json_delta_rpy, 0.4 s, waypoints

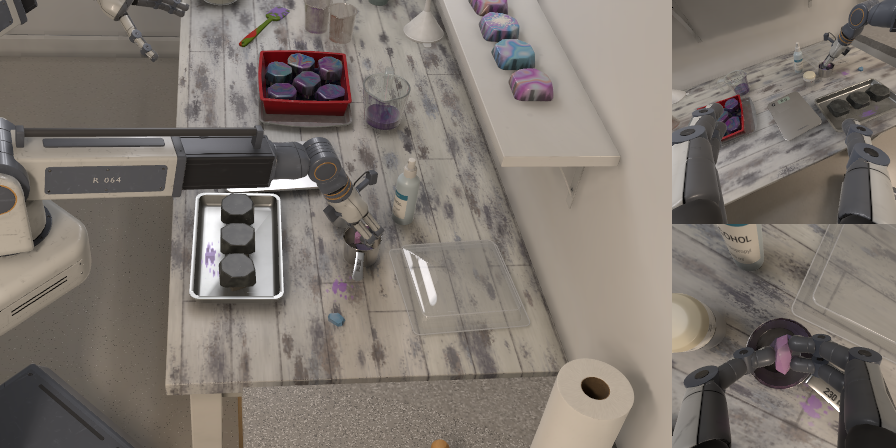R 619 -522 59, 40 -23 -89, -24 -96 13, 12, tips 0 -16 130, 12 12 131, -12 13 131. L 585 5 317, 42 -76 -50, -90 -38 -20, 126, tips 0 75 145, 12 -74 147, -12 -74 147. Camera -533 -1256 1308, 61 43 -67, 63 -77 8

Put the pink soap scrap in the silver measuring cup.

{"right": {"position": {"x": -0.7, "y": -0.2, "z": -1.5}, "grip": 0.15, "thumb": {"thumb_x": 0.0, "thumb_y": -4.2, "thumb_z": -0.1}, "index": {"index_x": 0.0, "index_y": 4.2, "index_z": 0.1}, "middle": {"middle_x": 0.0, "middle_y": 4.1, "middle_z": 0.2}}, "left": {"position": {"x": -0.1, "y": 0.0, "z": 0.0}}}
